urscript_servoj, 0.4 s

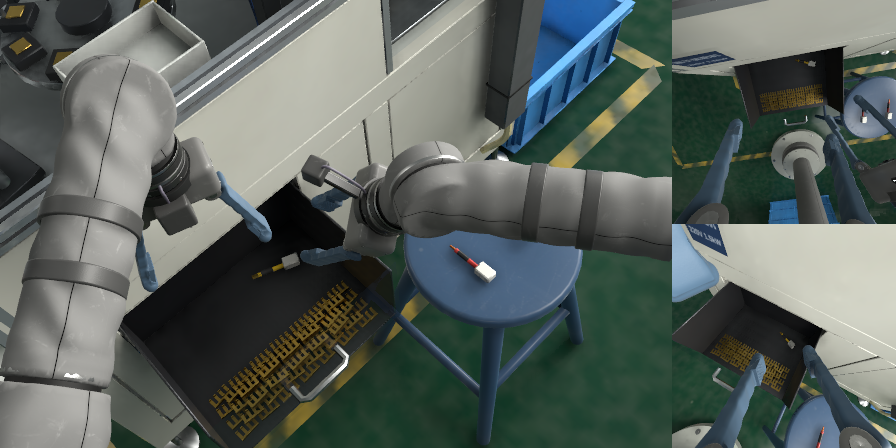R joints 36 2 -59 65 35 -54 10, 619 110 289, 51 40 -77, 79 -57 23, 60. L joints 45 29 -42 80 92 -126 75, 588 252 399, 0 0 -100, 0 -100 0, 124. Camera 160 187 1044, 52 -11 -85, -40 -91 -12
servoj([0.6279, 0.0419, -1.0323, 1.1402, 0.6126, -0.9344, 0.1743]) # right
rq_move(132) # right
servoj([0.7876, 0.5027, -0.7368, 1.3980, 1.6060, -2.1906, 1.3025]) # left
rq_move(0) # left

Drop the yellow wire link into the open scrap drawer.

servoj([0.6192, 0.0679, -1.0210, 1.2170, 0.6311, -0.9962, 0.1987]) # right
